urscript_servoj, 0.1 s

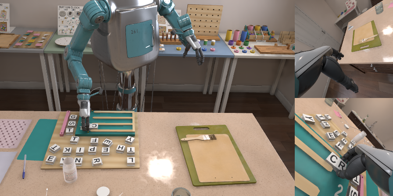R joints -32 11 25 113 6 -52 27, 240 -459 43, 0 -1 -100, 79 -62 0, 31, tips 15 24 124, 21 70 125, 5 70 125. L joints 24 31 -31 141 20 -111 46, 368 180 290, 0 0 -100, -100 0 0, 96, tips 15 12 123, 21 -106 124, 4 -106 125. Torso joints 551. Base. Camera 1262 -1027 960, -60 59 -54, 67 74 5
servoj([-0.5581, 0.1992, 0.4304, 1.9743, 0.1073, -0.9091, 0.4677]) # right
rq_move(172) # right
set_thumb([0.015, 0.024, 0.124]) # right
set_index([0.021, 0.070, 0.125]) # right
set_middle([0.005, 0.070, 0.125]) # right
servoj([0.4253, 0.5393, -0.5327, 2.4550, 0.3419, -1.9379, 0.8061]) # left
rq_move(0) # left
set_thumb([0.015, 0.012, 0.123]) # left
set_index([0.021, -0.106, 0.124]) # left
set_middle([0.004, -0.106, 0.125]) # left
set_torso([0.551])
set_base([0.000, 0.000, 0.0000])

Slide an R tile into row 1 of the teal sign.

servoj([-0.5577, 0.2008, 0.4296, 1.9709, 0.1105, -0.9083, 0.4669]) # right
rq_move(211) # right
set_thumb([0.016, 0.034, 0.122]) # right
set_index([0.020, 0.064, 0.124]) # right
set_middle([0.005, 0.067, 0.124]) # right
